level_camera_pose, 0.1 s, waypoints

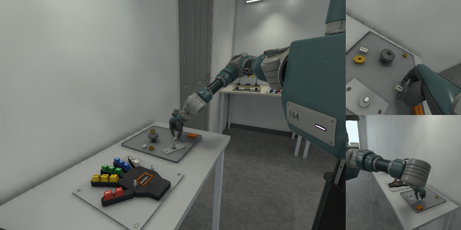R 4 374 792, -5 100 6, -65 -7 75, 10, tips 15 29 124, 15 65 125, 6 43 74, -10 40 66, -21 39 60. Base. Camera 407, -1 31 95, 100 3 0
R501593448495600506435493575010t500500500i500500500m500500500r500500500l500500500 B500500500

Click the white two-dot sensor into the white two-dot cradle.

R501596448495600506435492575002t500506500i500496500m500500499l499500500 B500499500
